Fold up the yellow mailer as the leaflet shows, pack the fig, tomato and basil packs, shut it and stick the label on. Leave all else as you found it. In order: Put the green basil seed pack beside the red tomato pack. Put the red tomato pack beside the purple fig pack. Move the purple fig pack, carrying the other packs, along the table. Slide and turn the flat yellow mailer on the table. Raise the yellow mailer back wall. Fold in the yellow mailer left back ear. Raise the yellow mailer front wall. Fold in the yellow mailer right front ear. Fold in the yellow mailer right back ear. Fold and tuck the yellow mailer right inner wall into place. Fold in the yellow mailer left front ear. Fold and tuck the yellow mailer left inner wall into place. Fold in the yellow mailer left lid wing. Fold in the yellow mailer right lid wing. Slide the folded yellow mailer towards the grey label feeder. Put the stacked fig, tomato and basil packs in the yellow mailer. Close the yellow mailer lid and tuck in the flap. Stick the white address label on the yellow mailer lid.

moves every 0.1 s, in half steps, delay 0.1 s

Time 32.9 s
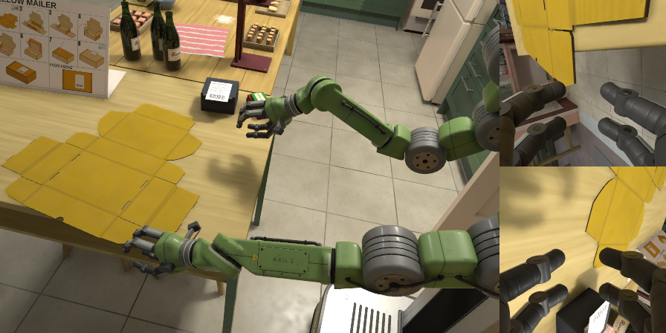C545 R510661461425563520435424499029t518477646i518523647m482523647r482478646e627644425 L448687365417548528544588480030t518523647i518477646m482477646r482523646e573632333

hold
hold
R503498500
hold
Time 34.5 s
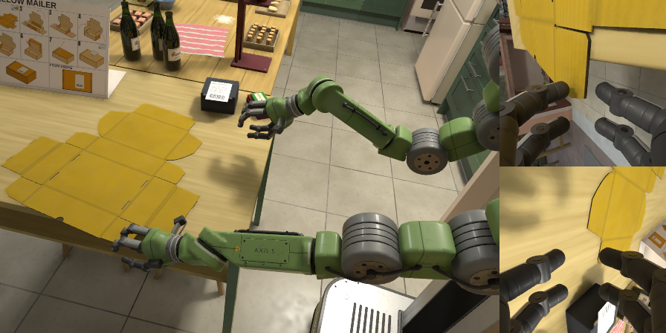C545 R511662461426564521436423505029t518477646i518523647m482523647r482478646e628645425 L440688368416548527546588485021t518518647i518481647m482481647r482519646e563628337

Re497496500 L484494505t500495500i500505500m500505500r500495500e481504506
Lt500495500i500505500m500505500r500495500e495506504
L503498500t500495500i500505500m500505500r500495500
Lt500495500i500505500m500505500r500495500
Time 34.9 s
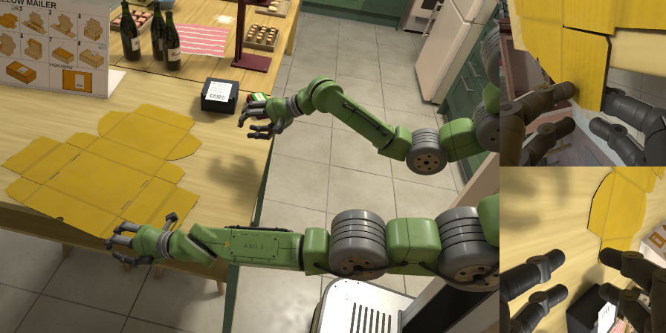C545 R511662461426564521436423505029t518477646i518523647m482523647r482478646e628645424 L436688369417548527546588485009t518511647i518487647m482487647r482514647e558628338

Lt500494500i500505500m500505500r500495500
Lt500500499i500501500m500505500r500495500
Li500500499m500505500r500495500
Lt500495498i500507497m500504498r500496498
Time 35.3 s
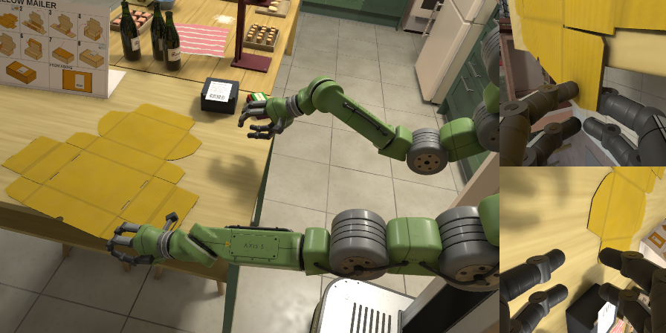C545 R511662461426564521436423505029t518477646i518523647m482523647r482478646e628645424 L436688369416548527546588485003t518507647i518489648m482492647r482508647e558627338

Lt500490497i500512495m500508495r500492495
L506498499t500488496i500515494m500512493r500488493
L520498497t500490496i500515494
L539500494i500516493
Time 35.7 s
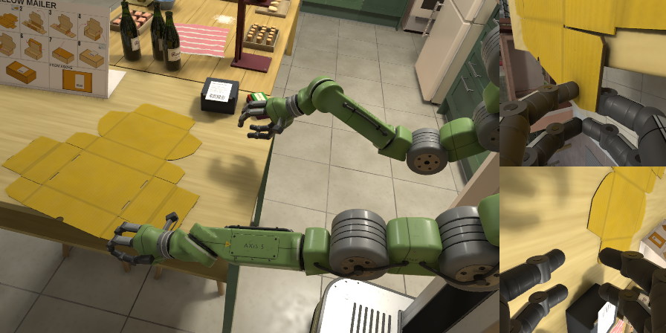C545 R511662461426564521436423505029t518477646i518523647m482523647r482478646e628645424 L436688369416548527546588485000t518505647i518489647m482494645r482506645e559628338

L557500490500498500500t500492496i500515494
L568498489e568516489
Re500496500 L577498488498498499500e575516486
L582500487498496499500
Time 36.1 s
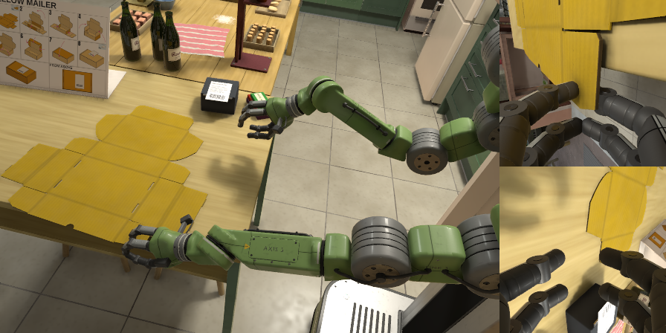C545 R511661461426564521436423505029t518477646i518523647m482523647r482478646e628644424 L447688368416548526546588486000t519505647i518490647m482494645r482506645e570630336

L582502487
L582500487501496498500
L584500485
L584500485498498499500
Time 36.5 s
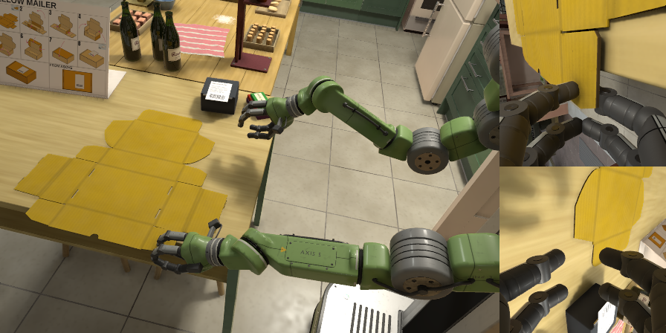C545 R511662461426564521436423505029t518477646i518523647m482523647r482478646e628644424 L465688365416549523548587487000t519505647i518490647m482494645r482506645e588632332

L584500485498498499500
L584500485500498497500
L584502485500498497500
L582502484500498497500
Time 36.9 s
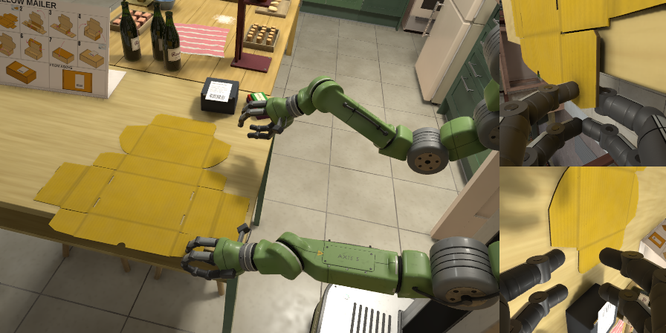C545 R511662461426564521436423505029t518477646i518523647m482523647r482478646e628644424 L482688361416551521549586488000t519505647i518490647m482494645r482506645e605631328

L582502484500498497500e574496475
L584502485498498496500e575502476
Re497502500 L585502484e577506470
Re500496500 L584502488498498496500e574508468
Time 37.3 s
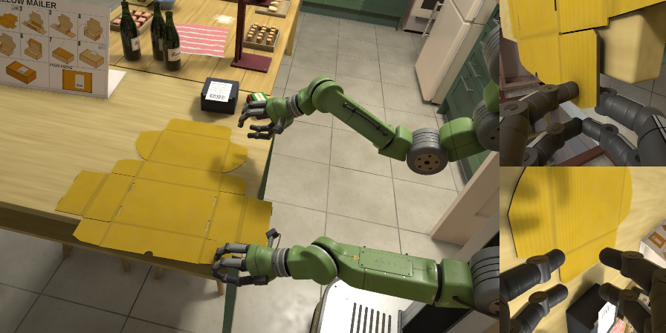C545 R511662461426564521436423505029t518477646i518523647m482523647r482478646e628645425 L500688358417552519551585488000t519505647i518489647m482494645r482506645e621630323

L579502504
L572504524
L553504550
L534504571498500499500
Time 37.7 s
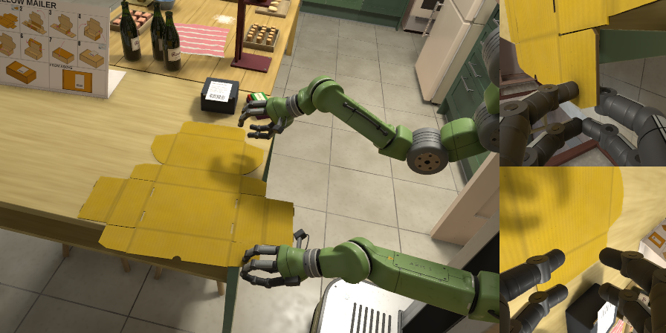C545 R511661461426563521436423505029t518477646i518523647m482523647r482478646e628644425 L516687359418554518552584489000t519505647i518489647m482494645r482506645e634631315

L523502582500498500500
L522502584
L522502584
L520502583
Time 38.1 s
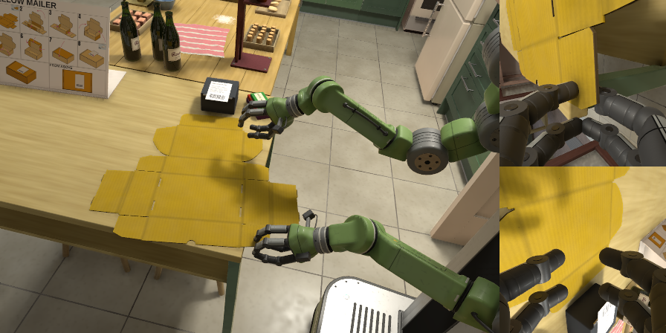C545 R511661460426564521436423505029t518477646i518523647m482523647r482478646e628644425 L522688375417553517552585489000t519505647i518489647m482494645r482506645e626636310

L521500586
L518500589501500498500
L509500562
L502500531501502498500
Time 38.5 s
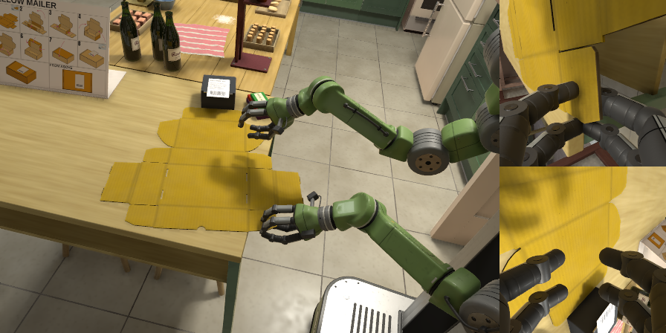C545 R511661460426563521436423505029t518477646i518523647m482523647r482478646e628644424 L526688390416552516551585490001t518506647i518489647m482495645r482506645e616639316

hold
hold
R508496516505494496500t500497500i500503500m500503500r500497500 L497500498t500488494i500518492m500512494r500487493
R513492532508486493500t500491500i500509500m500509500r500491500 L494500488t500484492i500523489m500518491r500481490
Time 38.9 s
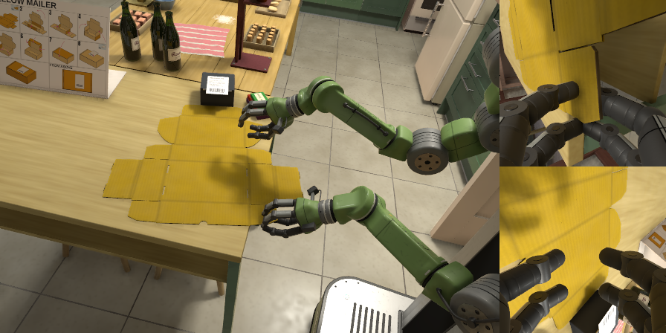C545 R511661460426563521436423505029t518477646i518523647m482523647r482478646e628644425 L527688393416552516551585490000t518506647i518489647m482495645r482506645e615640317

R514490538509484492500t500486500i500514500m500514500r500486500 L494502478i500524488m500519490
R515490536512484491500t500484500i500517500m500517500r500483500 L495502474t500488494i500519492m500514493r500485493
R515488534512484491500t500483500i500518500m500518500r500482500 L497502480t500496498i500507498m500505498r500495498
R515488534512484491500t500484500i500517500m500517500r500483500 Lt500501500i500499500m500499500r500501500
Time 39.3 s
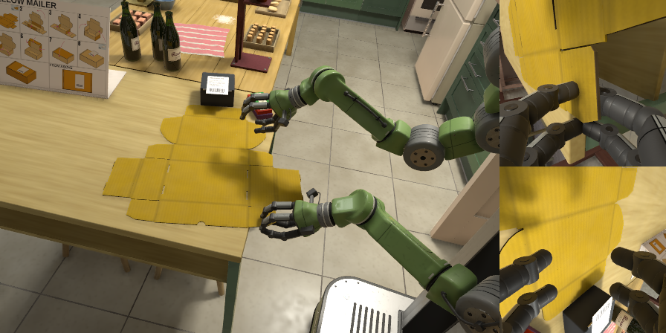C545 R514660468427566518432427493057t518463646i518536647m482536647r482464647e626643427 L526687390416552517551585490000t518505646i518490647m482495645r482506645e617639315

R515490534512484491500r500488500 Lt500502500i500499500m500499500r500501500
R514490535510484490500 L500500497498504499500t500502500i500498500m500498500r500502500
R515490536510484490500 L498500499500516500500t500502500i500498500m500498500r500502500
R515490536512486491500 L500500500500530500500t500507500i500495500m500495500r500506500
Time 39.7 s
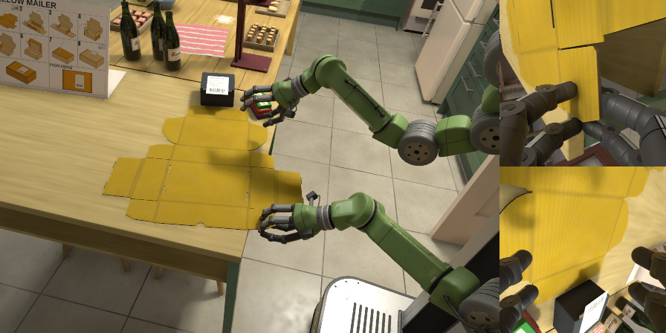C545 R517658475430570515429433478088t518448646i518552647m482552647r482448647e624642430 L525688389417553518552585489004t518508647i518488647m482493646r482508646e618639314

R516490535512486491500 L501500498500536500500t500514499i500488499m500488500r500512500e535490484
R515490534510484490500 L500498497502538501500t500511500i500490500m500488501r500511501e535496494
R513490532509484492500 L498498499502536501500i500495500e532498501
R513490532509486492500 L497498500502534501500t500501500i500501500
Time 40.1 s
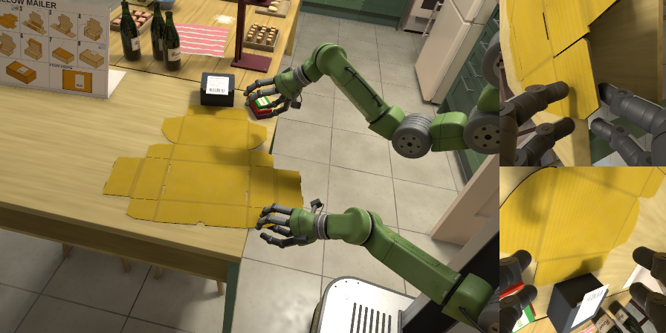C545 R520656483433574512428441465089t518447646i518552647m482553647r482447647e621640435 L525688389424553537548585477026t518520647i518478646m482483646r482518646e624637311

R513492530510486493500e492490511 L498500499500532500500e520502517
R513492530510486493500e488490519 L500498497499532502500e510508510
R514490531509486492500 L500496500500536503500
R515488534509486492500 L499498502502538501500
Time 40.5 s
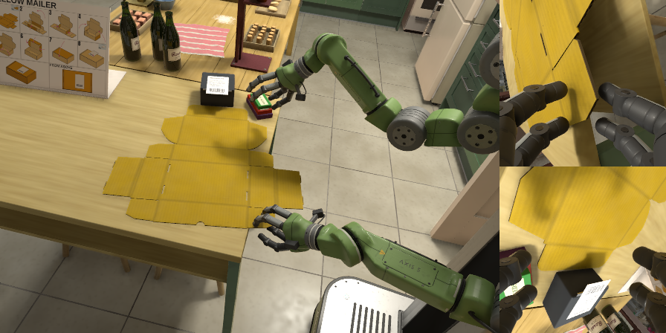C545 R523655490437577510429448453089t518447646i518552647m482553647r482447647e618637439 L525688389435553554541585467026t518521647i518479646m482480646r482520647e629637314

R515490534512486491500 L498498503502538501500
R515490534512486491500 L498498503502540501500
R515490534510484490500 L499498502503540500500
R514488535510484490500 L499498502503538500500
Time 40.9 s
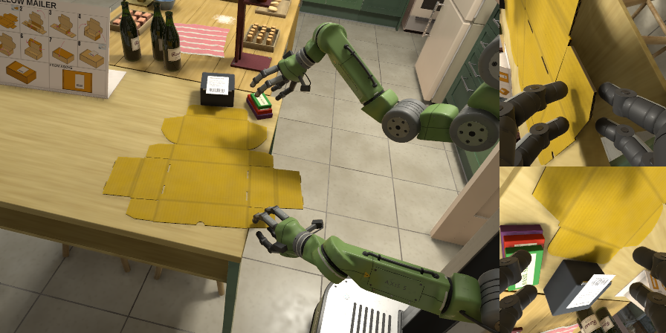C545 R526653498441580510432456441089t518447646i518552647m482553647r482447647e615634444 L525688390452552571529586457026t518521647i518479646m482480646r482520647e626642321

R515490534512484491500 L496498502502538501500
R515490534512484491500 L496496502500538500500
R515490534512484491500 L497498500500538500500t500495500i500505500m500504500r500495500
R515490534512486491500 L497500500500538500500
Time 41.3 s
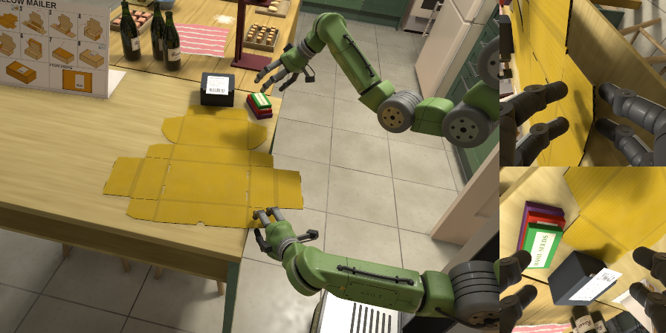C545 R529651505445583509437466430089t518447646i518552647m482553647r482447647e613631450 L524688391473551582516586452026t518521647i518479646m482480646r482520647e616644325

R515490534510486490500 L497500500500538500500t500495500i500505500m500504500r500495500
R515488534510484490500 L497498500500538500500t500495500i500505500m500504500r500495500
R512490527508486493500 L499498502500530500500t500495500i500505500m500504500r500495500
R506494512505494496500 L500498500500516500500t500495500i500505500m500504500r500495500
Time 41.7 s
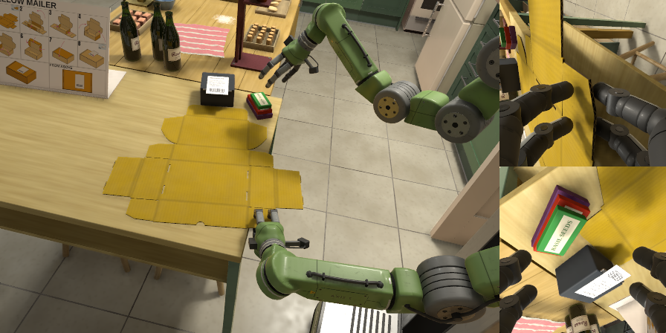C545 R532650513450586509444476421089t518447646i518552647m482553647r482447647e610627455 L524688392497550587501587450014t518515647i518485647m482484646r482515647e601644328

Lt500495500i500505500m500504500r500495500
Lt500495500i500505500m500504500r500495500
Lt500497500i500505500m500504500r500494500
L501500498t500501499i500500499m500504500r500499499
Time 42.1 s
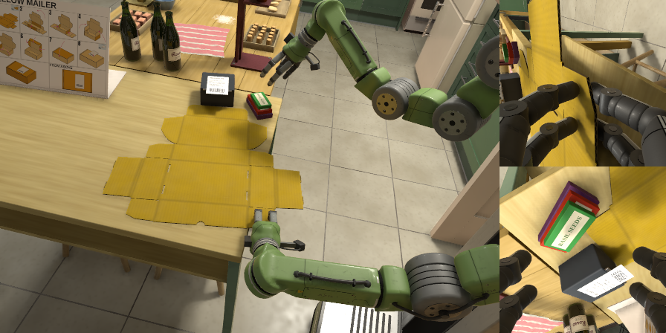C545 R533649515451587510446479419089t518447646i518552647m482553647r482447647e610626456 L524688392503550587498587450004t518509647i518489647m482489646r482510647e598644328

R501500498 Lt500498499i500503499m500501500r500498499
Lt500492497i500511496m500508497r500490496
Lt500486494i500519491m500515492r500481491
Lt500482491i500524487m500522488r500475487
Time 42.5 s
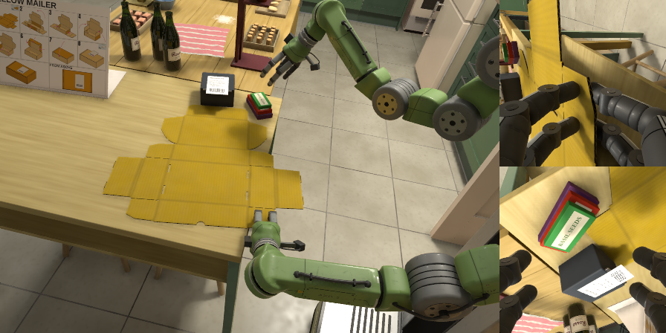C545 R533649515451587510446479419089t518447646i518552647m482553647r482447647e610627456 L524688392503550587498587450002t518508647i518490647m482490647r482508647e598644328

Lr500477487
Lt500484492r500478488
Lt500485492
hold
hold
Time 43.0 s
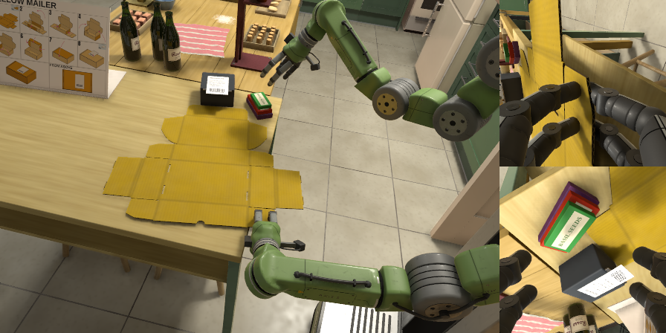C545 R533649515451587510446479419089t518447646i518552647m482553647r482447647e610627456 L524688392503550587498587450000t518506646i518491646m482491646r482506646e598644328

L504500491498490499500
L506500485498480499500
R502498497 L510500490500474500500
L511500498500472500500
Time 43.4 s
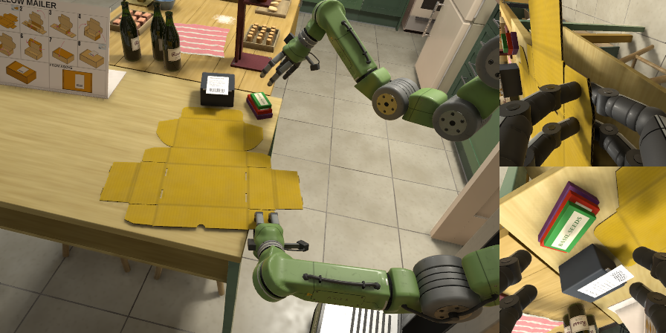C545 R533649515451587510446479419089t518447646i518552647m482553647r482447647e610627456 L524688390495550587503587450000t518507646i518492646m482491646r482506646e602644327

L511502506498472499500
L508502509498472499500
L512502514497472500500
L513502520499472502500
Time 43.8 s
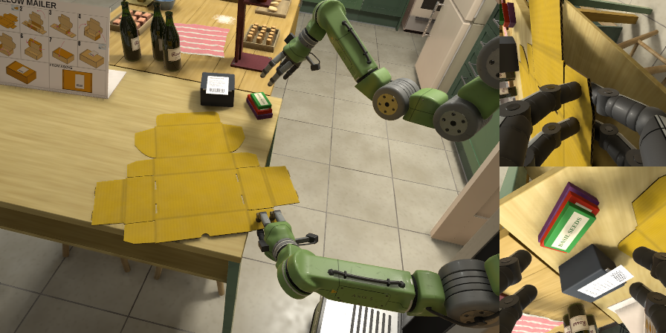C545 R533649515451587510446479419089t518447646i518552647m482553647r482447647e610627456 L526688392478550584513587452000t518507646i518492646m482491646r482506646e613644326

L514502525500472500500
L517502528498472499500
L517502530498472499500
L519504534498472499500
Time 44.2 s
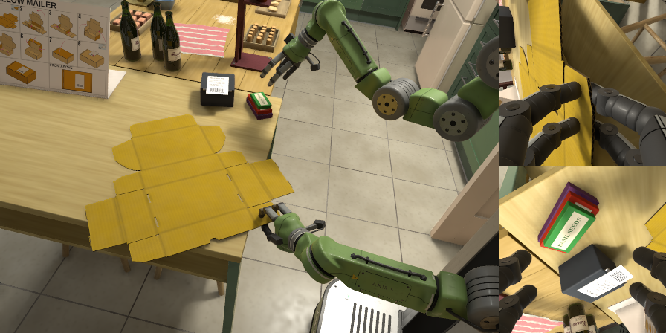C545 R533649515451587510446479419089t518447646i518552647m482553647r482447647e610627456 L528688397461550578522587455000t518507646i518492646m482491646r482506646e623643322

L520504537498472499500
Re500498500 L521502538500474500500e496492472
L515500526501484498500
hold
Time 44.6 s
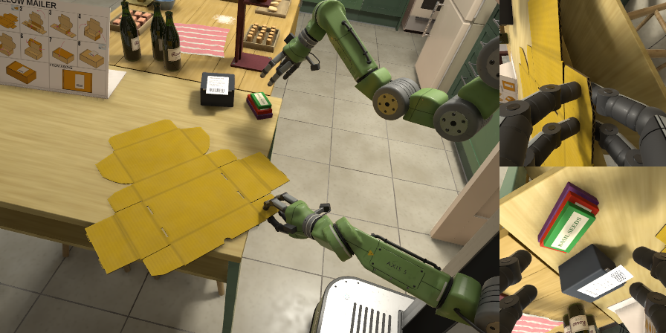C545 R533649515451587510446479419089t518447646i518552647m482553647r482447647e610626456 L531688405447550569530587460000t518507646i518492646m482491646r482506646e625641316

hold
L503502500
L504502501i500522489m500523488
L511504516498492499500
L519504532498482499500
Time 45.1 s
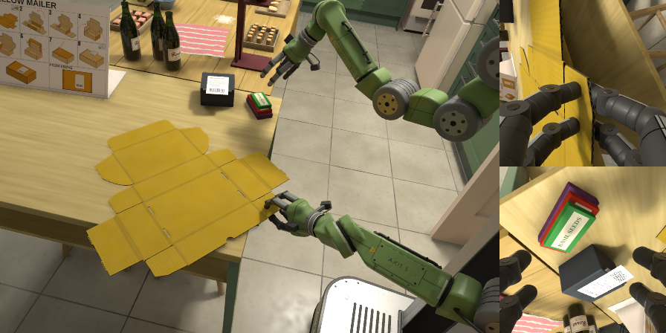C545 R533649515451587510446479419089t518447646i518552647m482553647r482447647e610626456 L532688405447550568530587461000t518507646i518492646m482491646r482506646e624641315

L525504544498478499500
L527502548498478499500
L526502549500476497500
L524502548500476497500
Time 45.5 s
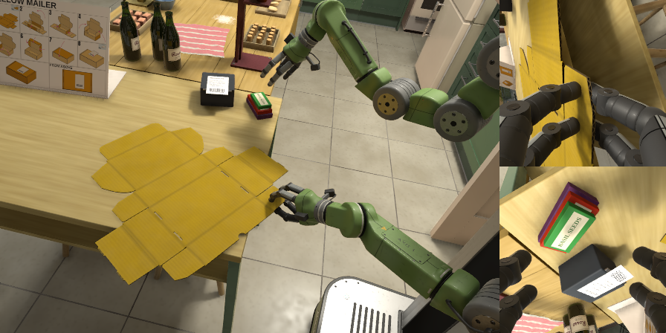C545 R533649515451587510446479419089t518447646i518552647m482553647r482447647e610626456 L536688413437550560535587465000t518507646i518492646m482491646r482506646e618640314

L524502545501476498500
L524502545501476498500
L525500546500476497500
L525500546500476497500
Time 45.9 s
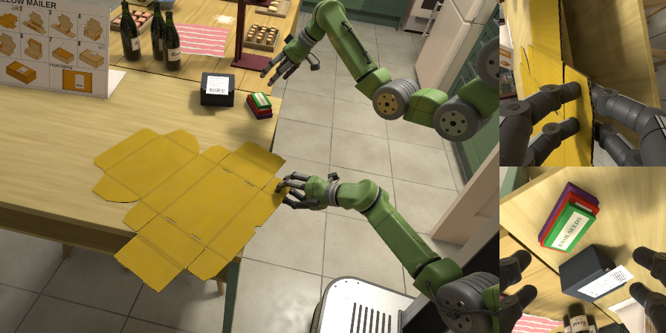C545 R533649515451587510446479419089t518447646i518552647m482553647r482447647e610626456 L540688423427549548541587473000t518507646i518492646m482491646r482506646e612644322

L524500545500476497500
L524500545500476497500
L522500547500476497500
L522500547500478497500
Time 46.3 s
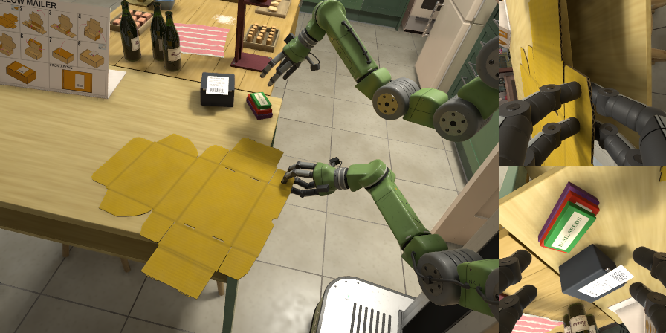C545 R533649515451587510446479419089t518447646i518552647m482553647r482447647e610626456 L545688433420549534545587480000t518507646i518492646m482491646r482506646e608645337

L524500545500478497500
L522500544501478498500
L516500529501484498500
hold
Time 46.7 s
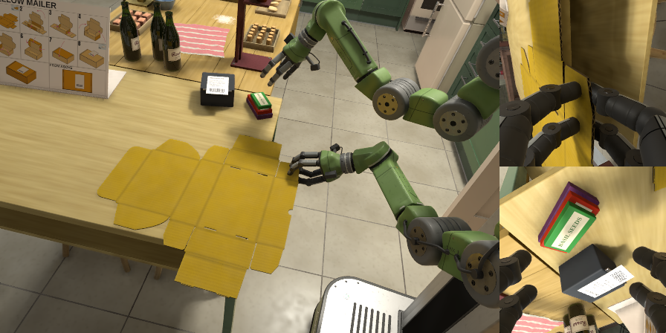C545 R533649515451587510446479419089t518447646i518552647m482553647r482447647e610626456 L549688443415549519547587488000t518507646i518492646m482491646r482506646e608643355

L501500498
hold
L500500497t500487494i500519491m500520490r500482491
Lt500494498i500508497m500509497r500492497
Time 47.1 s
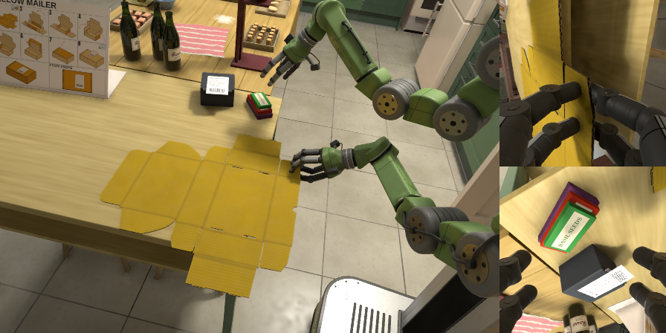C545 R533649515451587510446479419089t518447646i518552647m482553647r482447647e610626456 L550688444414549517548587490000t518507646i518492646m482491646r482506646e608642358

Lt500501500i500499500m500499500r500501500
hold
Lt500501500i500498500m500498500r500501500
Lt500501499i500498500m500498500r500501499
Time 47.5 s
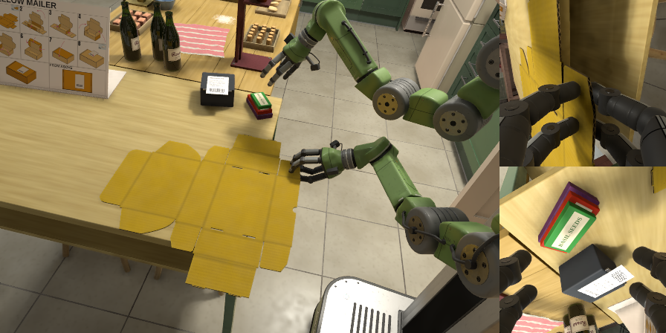C545 R533649515451587510446479419089t518447646i518552647m482553647r482447647e610626456 L550688444415549517548587490003t518509647i518490647m482489646r482508647e608642358

Lt500504499i500496500m500496500r500504499
Lt500511499i500490500m500489500r500513499
Lt500515500i500486500m500485500r500516500
Lt500517500i500483500m500482500r500518500
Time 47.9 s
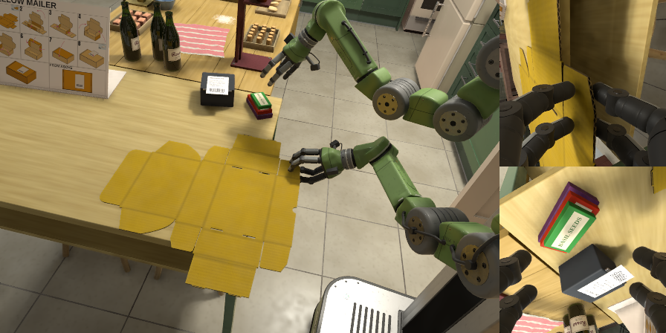C545 R533649515451587510446479419089t518447646i518552647m482553647r482447647e610626456 L550688444415550517549587490018t518517646i518483647m482482646r482516646e608642358

Lt500517500i500482500m500482500r500518500
Lt500517500i500482500m500482500r500518500
Lt500517500i500482500m500481500r500518500
Lt500517500i500482500m500482500r500518500
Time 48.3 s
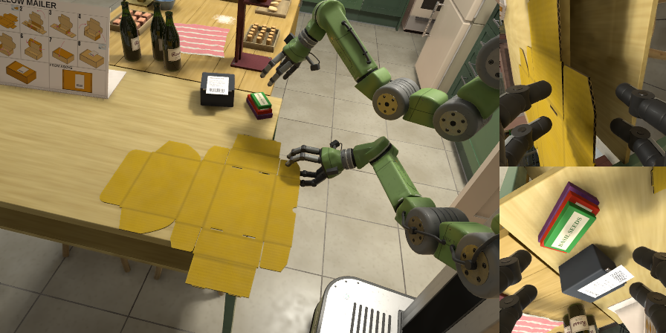C545 R533649515451587510446479419089t518447646i518552647m482553647r482447647e610626456 L550688444415550517549587490061t518539646i518462647m482460646r482538646e608642358

Li500488500m500489500
Lm500496500
hold
hold
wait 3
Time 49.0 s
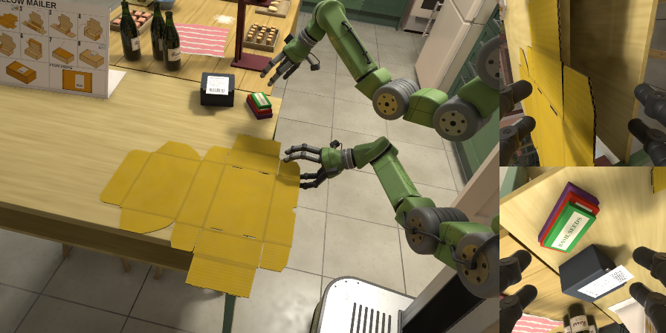C545 R533649515451587510446479419089t518447646i518552647m482553647r482447647e610626456 L550688444415550517549587490090t518553646i518447647m482447647r482552646e608642358

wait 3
L502498497
L514498478500508500500
L530498453500516500500
L538498439501520498500
L538494436501522498500
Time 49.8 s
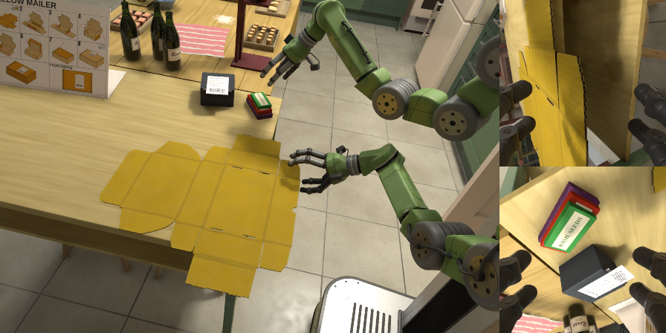C545 R533649515451587510446479419089t518447646i518552647m482553647r482447647e610626456 L554688438417550524548586486090t518553646i518447647m482447647r482553646e609644350

L523472442498520493500
R500500497 L506446449494516488500
R500506473502496501500 L493430452492514484500
R501514438504492501500 L483426452492512484500
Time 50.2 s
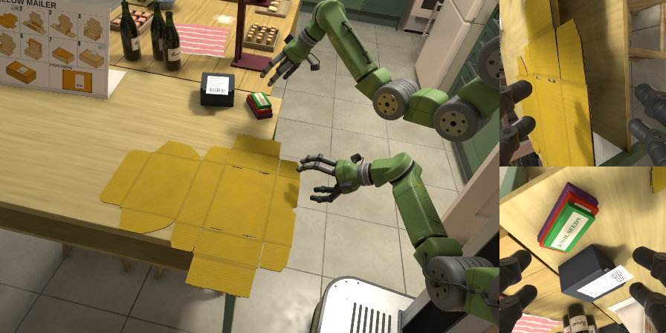C545 R533649514451587510446479418089t518447646i518552647m482553647r482447647e610626456 L558680427425557534552582477090t518553646i518447647m482447647r482553646e610643330

R502518417506492499500 L460436450494512488500
R504518415506492499500 L434454445498510493500
R502518417504490498500 L416472445501510498500
R501520418504490498500 L411480448502508501500
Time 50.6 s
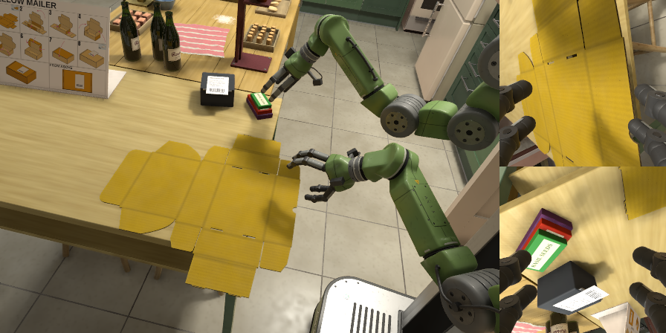C545 R533654497451586510451482414089t518447646i518552647m482553647r482447647e615633446 L548669416433564539556577469090t518553646i518447647m482447647r482553646e612639320

R501522418504490498500 L408482446500508503500
R501522418504490498500 L410482447502508504500
R502518417504490501500 L410482447502510504500
R502518417504490501500 L408482446502510504500
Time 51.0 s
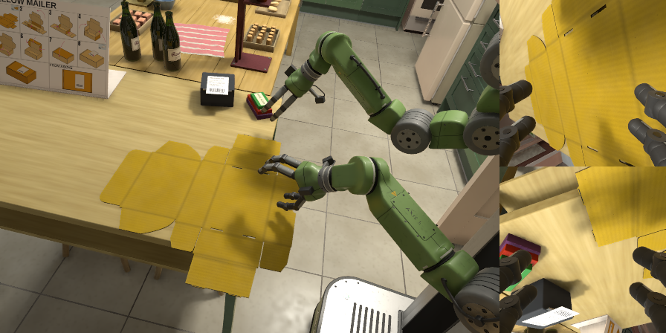C545 R533658480451587510457486411089t518447646i518552647m482553647r482447647e620637435 L528665405435563544553578467090t518553646i518447647m482447647r482553646e616638318

R502520417504490498500 L408484446501508506500
R501520418504490498500 L410486447501508508500
R501520418504490498500 L408488449502510511500
R501520418506490499500 L407492450504510515500
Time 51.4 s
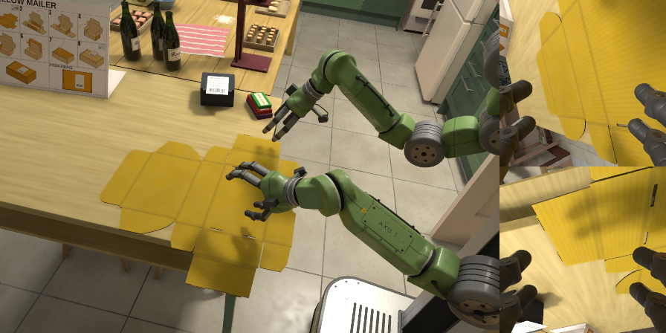C545 R533663462451587510464490407089t518447646i518552647m482553647r482447647e627641427 L507662394436559550547581464090t518553646i518447647m482447647r482553646e614638324

R503520420506490499500 L407494450506510519500
R504520418503490500500 L409498452505510524500
R502520417503490500500 L409502452505512526500
R501522418504490498500 L408504453506512529500
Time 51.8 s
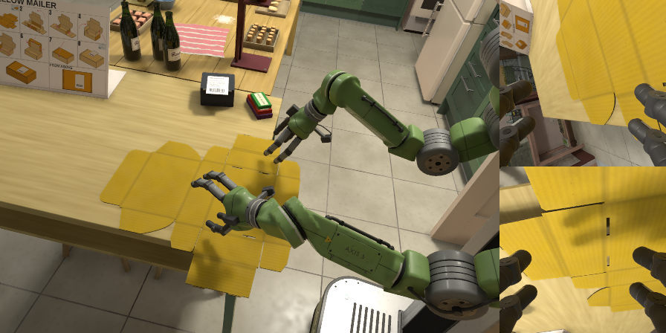C545 R533667444451587510470494405089t518447646i518552647m482553647r482447647e633643422 L487661384433547557531588464090t518553646i518447647m482447647r482553646e604641328

R501520418506490499500 L406504455507512530500
R503520420504490501500 L406506455507512530500
R503520420503490500500 L406506455508510533500
R502520421504490498500 L410506457507510530500
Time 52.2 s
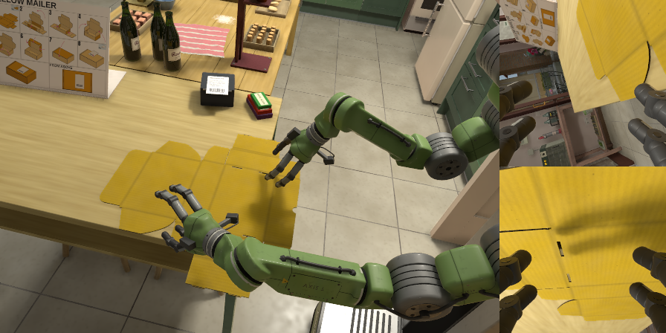C545 R533672426450586510477498403089t518447646i518552647m482553647r482447647e637644420 L465661373430528566507594468090t518553646i518447647m482447647r482553646e589645328

R502514447 L440504470504508521500
R503504480 L478500489
R504498498
hold
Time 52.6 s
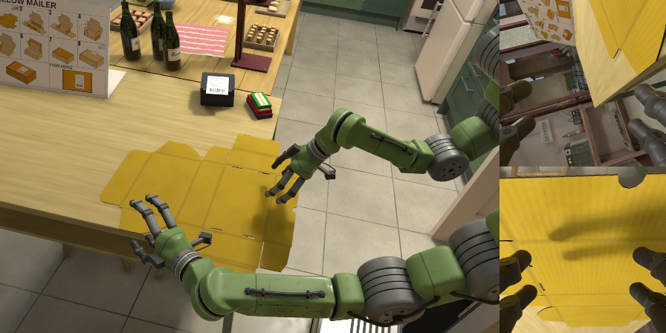C545 R533674417451587510481500402089t518447646i518552647m482553647r482447647e637645419 L454662368430517570494595471090t518553646i518447647m482447647r482553646e575644326

hold
hold
R499500502 L500500503
R499500502
